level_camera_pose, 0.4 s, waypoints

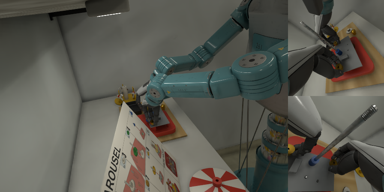R -46 457 812, 0 100 0, -98 0 19, 19, tips 15 29 125, 24 63 126, 6 64 126. L -21 456 691, 0 100 0, 50 0 -86, 19, tips 14 -29 126, 24 -63 126, 7 -62 126. Base. Camera 1338, -6 44 90, 99 13 0
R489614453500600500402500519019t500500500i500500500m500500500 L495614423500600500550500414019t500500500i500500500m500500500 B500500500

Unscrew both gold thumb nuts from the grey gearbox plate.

R489614453500600500403500477003t500513496i499494498m499495497 L495614423500600500582499443003t502488496i499505498m499505497
